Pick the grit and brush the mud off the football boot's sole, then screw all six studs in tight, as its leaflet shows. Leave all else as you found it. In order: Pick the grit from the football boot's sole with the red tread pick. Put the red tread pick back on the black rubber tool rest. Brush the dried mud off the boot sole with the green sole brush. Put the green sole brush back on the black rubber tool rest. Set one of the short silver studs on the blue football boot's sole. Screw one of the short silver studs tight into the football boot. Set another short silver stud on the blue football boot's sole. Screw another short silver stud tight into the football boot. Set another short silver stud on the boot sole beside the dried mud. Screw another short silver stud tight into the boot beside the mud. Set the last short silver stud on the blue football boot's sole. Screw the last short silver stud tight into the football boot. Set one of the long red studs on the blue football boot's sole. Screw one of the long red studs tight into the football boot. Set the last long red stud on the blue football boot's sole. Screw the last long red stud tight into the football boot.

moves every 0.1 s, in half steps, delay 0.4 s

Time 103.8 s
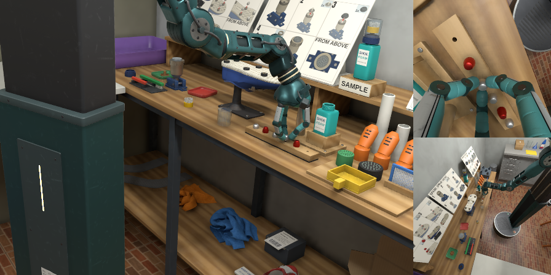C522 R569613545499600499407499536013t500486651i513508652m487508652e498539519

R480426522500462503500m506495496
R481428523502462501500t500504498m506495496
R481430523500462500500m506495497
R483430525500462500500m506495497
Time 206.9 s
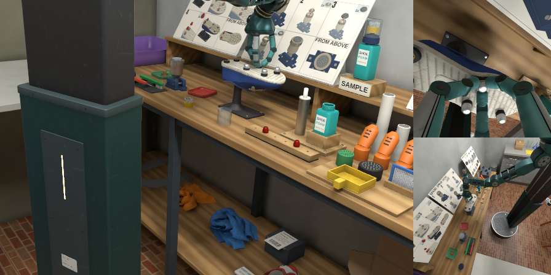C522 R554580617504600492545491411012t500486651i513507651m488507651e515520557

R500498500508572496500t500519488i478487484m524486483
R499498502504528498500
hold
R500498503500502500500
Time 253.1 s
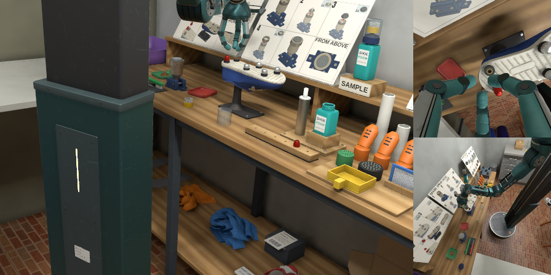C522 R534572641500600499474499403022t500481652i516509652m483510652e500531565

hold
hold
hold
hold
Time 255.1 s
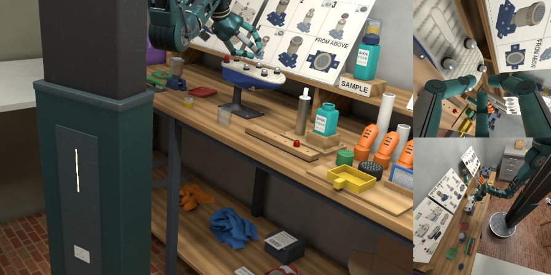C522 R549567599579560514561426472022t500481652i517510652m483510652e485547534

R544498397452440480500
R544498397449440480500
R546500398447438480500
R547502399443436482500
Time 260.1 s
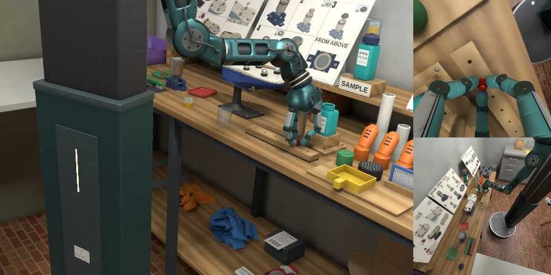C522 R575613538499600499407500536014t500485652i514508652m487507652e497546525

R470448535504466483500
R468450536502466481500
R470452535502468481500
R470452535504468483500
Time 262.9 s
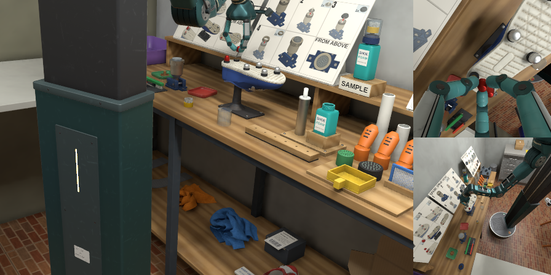C522 R537571635502600501438502421014t500485652i514508652m487507652e498533563

hold
R502502501
R502512501
R503520500
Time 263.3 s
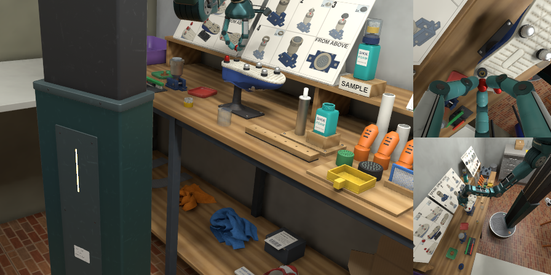C522 R536571638500600500440500420014t500485652i514508652m487507652e498531566

R503526500
R502524501
R500522500
R500518500
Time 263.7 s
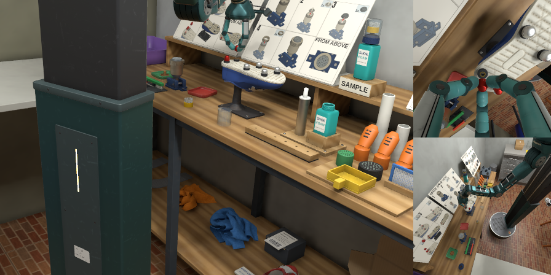C522 R536573638500600500440500420014t500485652i514508652m487507652e498531565

R500512500
R500508500
Ri495496497m505496497
R500504500499508502500i495496497m505496497
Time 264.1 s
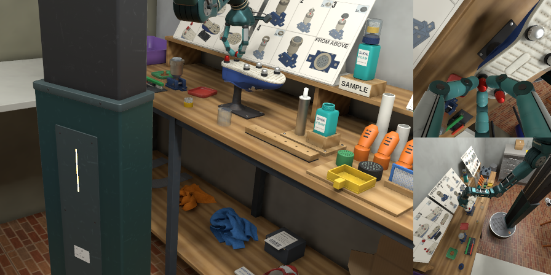C522 R537577638500600500440500420014t500485652i514508652m487507652e498532565

R502504501497546503500i495496497m505496497
R502504501495590506500i495496498m505496498
R502504501495614506500i495496498m505496498
R500504500497618507500i495496498m505496498
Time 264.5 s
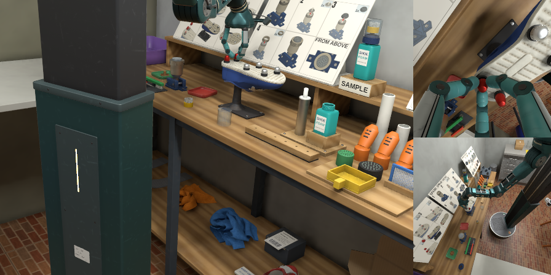C522 R537578638500600501440501420013t500486651i514508652m487508652e498532565

R500506500498620509500i494496497m505496497
R500506500498620509500i494496497m504496497
R500506500501620508500
R500504500504618508500i495496497m504496498
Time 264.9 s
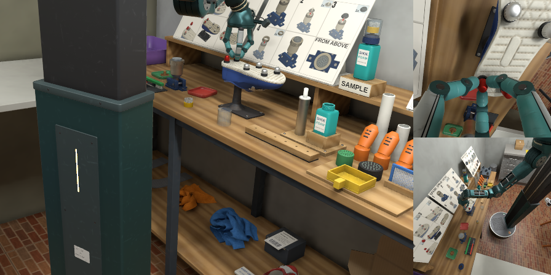C522 R537578638496600499408496461014t500486651i514508652m487507652e498527571

R498504499505618509500
R498504499507618508500i495496497m504496498
R498504499506618505500i495496497m504496498
R497504500507618503500i495496497m503497498
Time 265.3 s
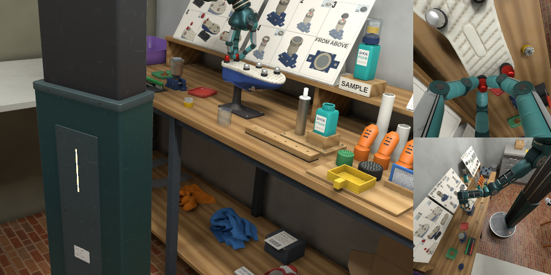C522 R537579638491599506410490543013t500485651i514508652m487507651e502515581

R496504502506620502500i495496497m503497498
R496504502503618503500i495496497m503497498
R497504503500620503500i495496498m504496498
R496504505499620504500i495496498m504496498
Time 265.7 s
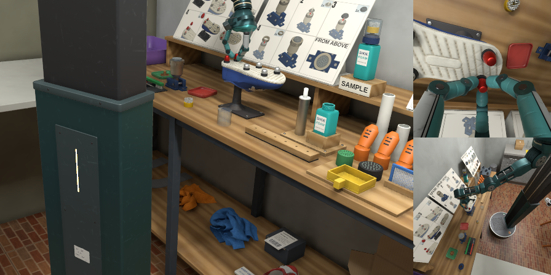C522 R537579637496598517473483595014t500485651i514508652m488507651e507505586

R498504506499618504500i495496498m504496498
R501504506501618506500i496496498m504496498
R501504506499618507500i496496498m504496498
R501502506501618508500i496496498m504496498
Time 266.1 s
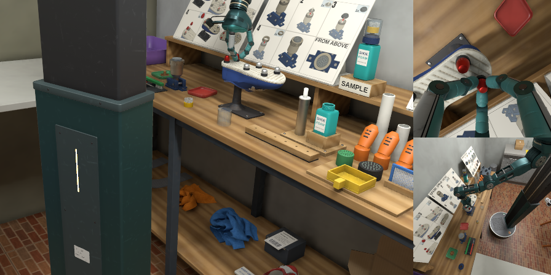C522 R537579637511598516553480583014t500485652i514508652m487507651e510503586

R503504505502620507500i496496498m504496498
R503504505503620505500i496496498m504496498
R502502504505620504500i496496498m504496498
R503502503506618502500i496496498m504496498
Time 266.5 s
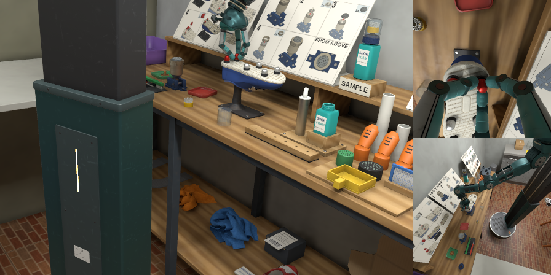C522 R536579637517599502597483515014t500485652i513508652m487507651e512507583

R503504503504618501500t500505498i496496498m504495498
R503504503504620501500i496496498m504495498
R503502503503620500500i496496498m504495498
R503502503503612500500i496496498m504495498
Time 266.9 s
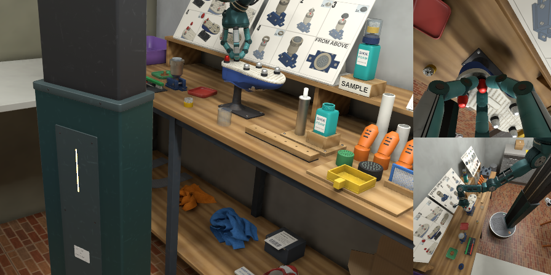C522 R536579638509599491569487429014t500485652i514508652m487508651e509520573

R503502503503570500500i496496498m504495498
R502502501501526498500i496496498m504495498
Ri496496498m504495498
Ri496496498m504495497
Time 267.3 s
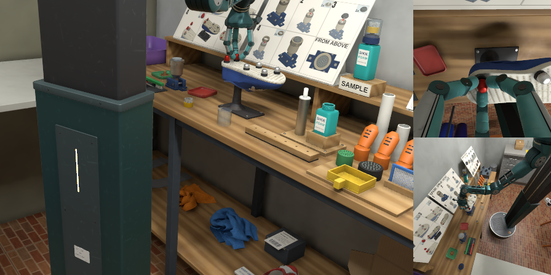C522 R537579638500599488503488401014t500485652i514508652m487508652e505525570

Rt500503498i497497498m503496498
Rt500501499i499499499m501499499
Rt500499500i501500500m499500500
R502502501500498500500t500499500i501501500m499501500
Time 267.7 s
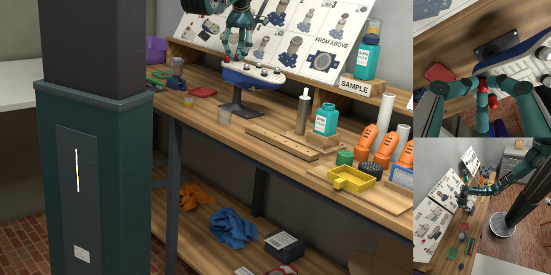C522 R537579638497599490471489405014t500485652i514508652m487508652e503527569

R502502501500490500500t500498500i502501500m498501500
R500502500497452500500t500497500i502501500m498501500
R498502499494412501500t500496500i503502500m497502500
R497500500494390501500
R499500502497384500500t500497500i502501500m497501500
R498502499498384499500t500498501m497502501
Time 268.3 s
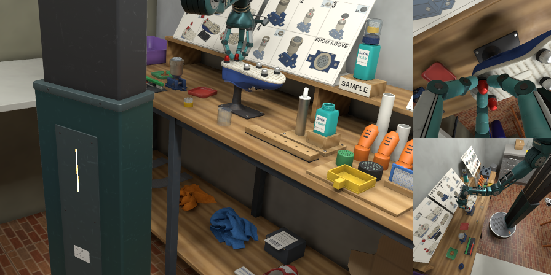C522 R537579638498599489478489403018t500483651i516509652m485509652e503527569

R500498500500384500500
R498498499498382499500
R498500499498382499500
R498500499500382497500i501500500
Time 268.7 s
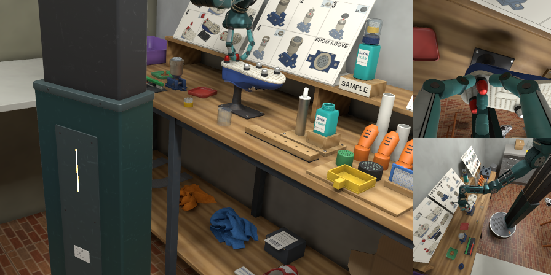C522 R537580638509599488561485422026t500479652i518511652m481511652e509520574

R498500499500382497500t500499500
R500500497501382496500
R500500497501382496500
R500500497501384496500
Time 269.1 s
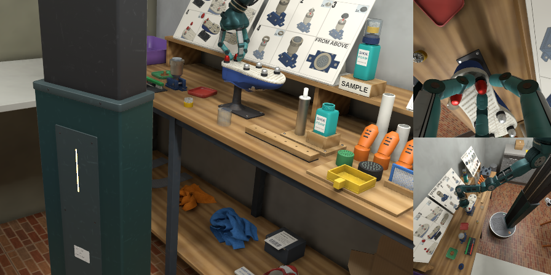C522 R537580638516599498597484484027t500479652i519511652m481511652e511512579

R502502494500384497500t500498501
R503504493498382499500t500497501
R504500498498382499500
R502500501497382497500t500498501
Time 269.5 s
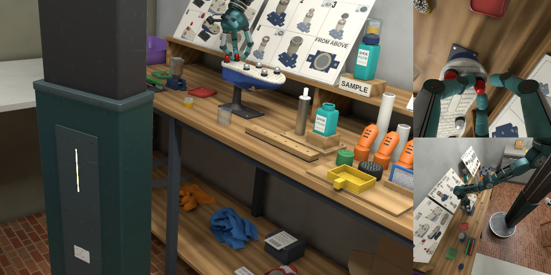C522 R537579638514598515569480570026t500480651i519511652m481511652e511503585

R502500504496382499500t500498501
R500502503494382498500
R500500503495384496500t500499500
R500500503498384496500
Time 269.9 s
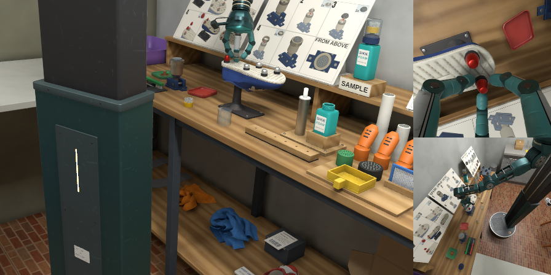C522 R537579637499598519494481598028t500478652i519511652m481511652e509504586

R500500503500382497500t500501500
R499502502500382497500t500501500
R499502502500384497500
R499500502501382498500
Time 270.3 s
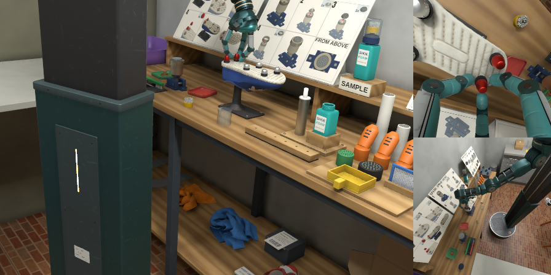C522 R537579638489599511429484568028t500477653i519511652m481511652e505509584

R500500500501382498500
R500500500501382498500
R502500501501392498500
R502500501501430498500
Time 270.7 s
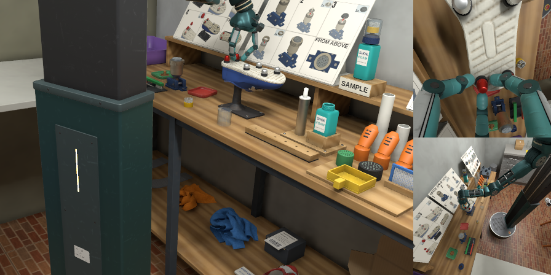C522 R537579638486599499401486492028t500478652i519511652m481511652e502519578

R503500500503472500500
R501500498
hold
hold
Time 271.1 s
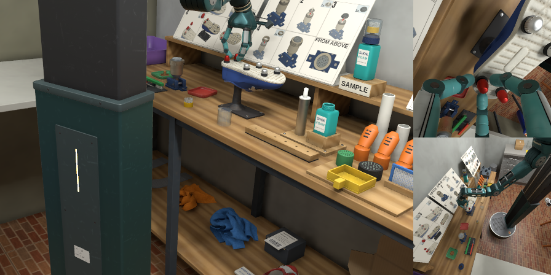C522 R537579638492599489437487424028t500478652i519511652m481511652e502525572

hold
R498500499
hold
R498500499
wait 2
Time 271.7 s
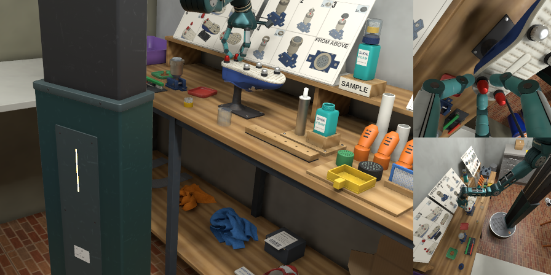C522 R537579638492599490441487420028t500478652i519511652m481511652e502526571

hold
Rt500505500i496498500m505497500
Ri492495500m509495500
Rt500505500i496498500m504497500
Rt500505500i496498500m505497500
Rt500505500i500500499m501500500
Rt500503498i494497497m506496497
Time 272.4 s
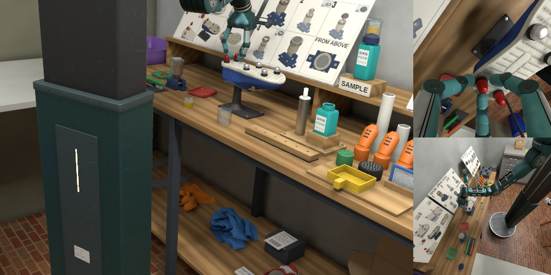C522 R537579638492599490441487421026t500479652i519511652m482511653e502526571

Rt500506496i489494494m511493493
Rt500509494i485491492m515491491
R501500498500526500500m514492492
R501500498499570502500i487492493
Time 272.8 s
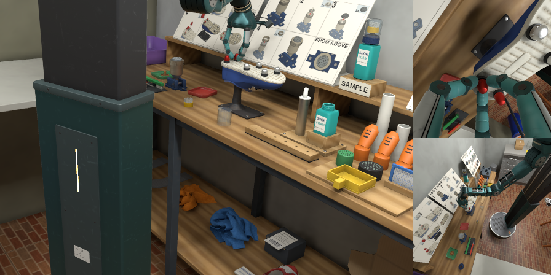C522 R537579638492599490441487421015t500484653i515508653m486508653e502526571

R501500498499604502500
R501500498497616500500t500509496
R500498497499618502500
R500500497500618500500
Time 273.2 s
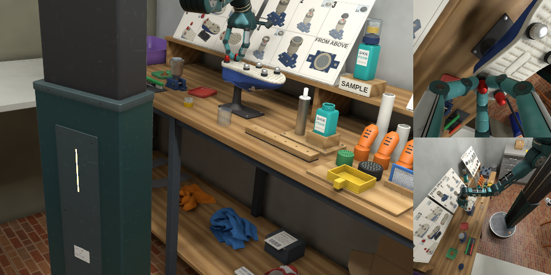C522 R537580638491599490436487425013t500485651i513508652m488507652e502526571

R500500497500616500500
R500498497500616503500
R498500499502618504500
R497500497502618504500
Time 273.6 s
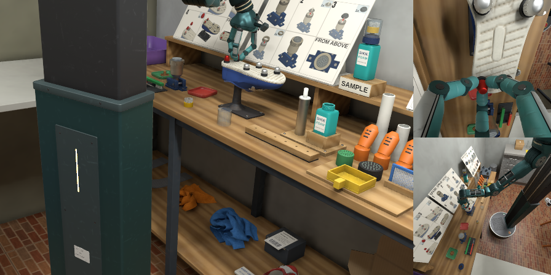C522 R537580638485599499401485493013t500485651i513507652m488507652e501521576

R497500497503616503500
R496500499503616503500
R497500500503618503500
R497500500503616503500
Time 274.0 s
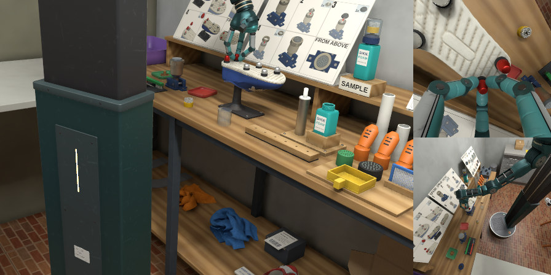C522 R537580637489599512429484569013t500485651i513508652m488507652e504512583

R496500502502616501500
R497500503500618500500
R497500503499618502500
R499500504500618503500
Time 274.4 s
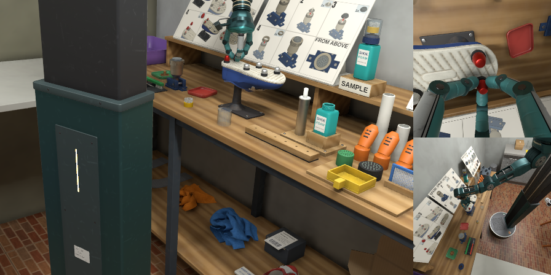C522 R537580637501598519505481598013t500485651i513508652m488507652e509504586

R499500504501618506500
R502498504501618506500
R502500504502616504500
R502500504502616504500
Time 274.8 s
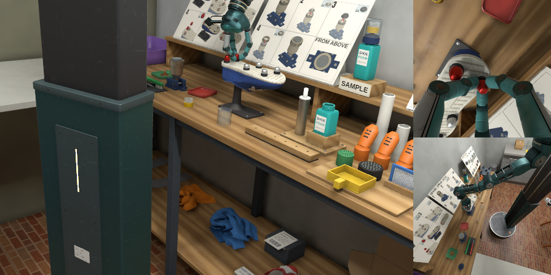C522 R536580637515598511577481561013t500485651i513508652m488507652e511504585

R503500503503618503500
R503500503502618501500
R503500503502616501500
R502500501503616500500
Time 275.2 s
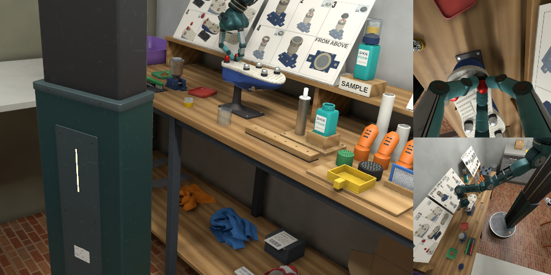C522 R536580638515599496595484473013t500485651i513508652m488507652e511514578

R503500500501616498500
R503500500500618500500
R503498500503594500500
R502498501501548498500
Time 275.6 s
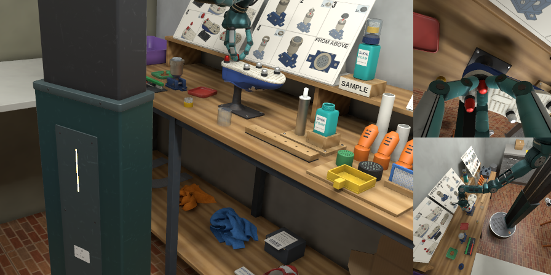C522 R536580638507599488552486416013t500485652i513507652m488507652e508521573

hold
hold
Rt500506497i490494495m511494494
R500498500500498500500t500502499i497498498m504498498
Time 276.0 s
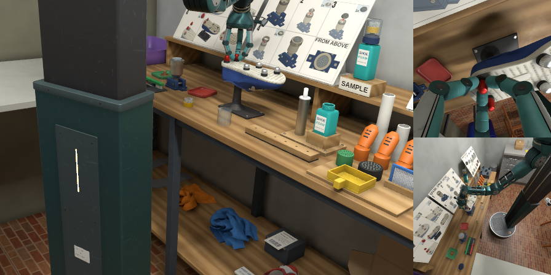C522 R537580638497599487477487404013t500485652i513508652m488507652e504526570

R500498500500496500500t500499500i501500500m499500500
R500500500500488500500t500499500m499501500
R500500500500454500500t500498500i501501500m499501500
R498502499499414502500t500498500i502501500m499501500
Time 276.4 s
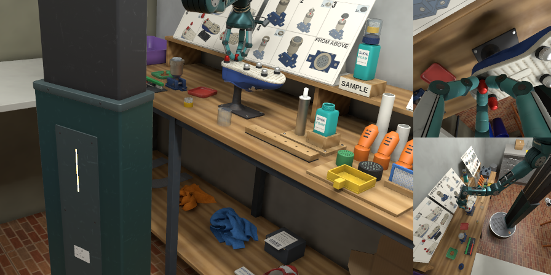C522 R537580638496599487471487405013t500485652i513508652m487507652e503526570

R498502499497390500500t500495500i504502499m495503499
R498502499500384500500i504502500
R498500499500382500500m495503500
R498500499500382500500t500499501
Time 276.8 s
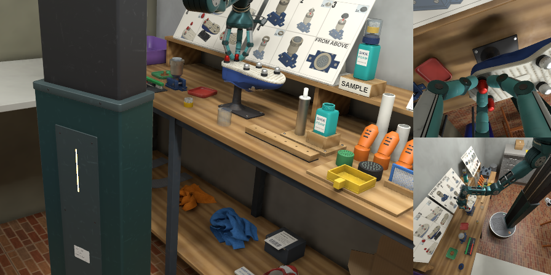C522 R537580638501599486503486401018t500483652i515509652m485509653e505524571

R498500499498382499500t500499501
R498500499498382499500
R498500499498384496500
R500500497498384496500t500498500
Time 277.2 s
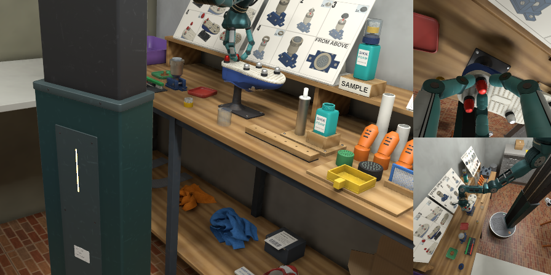C522 R537580638511599490569485429027t500479652i519511652m481511652e508520573

R500502497499382494500
R501502496501382496500
R501502496500382497500t500498501
R502504491498384499500
